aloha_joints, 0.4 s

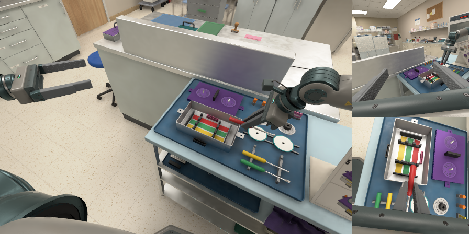R joints 92 43 -99 117 -98 59 -4, 580 -100 117, 19 36 -92, 97 -18 13, 15. L joints -24 48 53 124 122 -58 139, 449 437 306, 72 -69 -7, -69 -72 4, 128. Torso joints 758. Base. Camera 128 27 600, 62 21 -76, 32 -95 0
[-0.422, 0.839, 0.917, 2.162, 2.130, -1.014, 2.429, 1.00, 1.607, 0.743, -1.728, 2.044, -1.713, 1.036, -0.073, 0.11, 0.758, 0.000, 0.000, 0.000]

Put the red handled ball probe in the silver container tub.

[-0.422, 0.836, 0.917, 2.162, 2.131, -1.016, 2.426, 1.00, 1.571, 0.489, -1.722, 1.857, -1.753, 1.027, 0.010, 0.07, 0.760, 0.000, 0.000, 0.000]
